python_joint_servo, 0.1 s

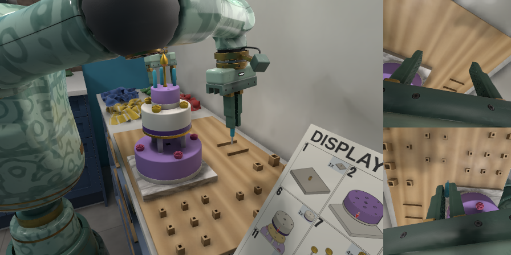R joints 117 46 -108 98 -115 106 -97, 506 -263 218, 5 -9 -99, -92 -39 -1, 9. L joints 106 52 -95 113 -110 95 -38, 451 194 193, 5 -18 -98, 94 34 -1, 80. Torso joints 343. Base. Camera 256 -721 431, 29 87 -40, 95 -32 -1
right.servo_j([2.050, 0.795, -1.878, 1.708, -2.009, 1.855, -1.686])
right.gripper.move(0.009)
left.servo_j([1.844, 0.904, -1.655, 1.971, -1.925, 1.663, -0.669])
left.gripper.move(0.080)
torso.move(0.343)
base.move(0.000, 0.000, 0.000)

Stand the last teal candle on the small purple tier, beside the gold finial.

right.servo_j([2.119, 0.767, -1.833, 1.777, -1.968, 1.961, -1.538])
right.gripper.move(0.000)
left.servo_j([1.846, 0.905, -1.655, 1.973, -1.925, 1.664, -0.668])
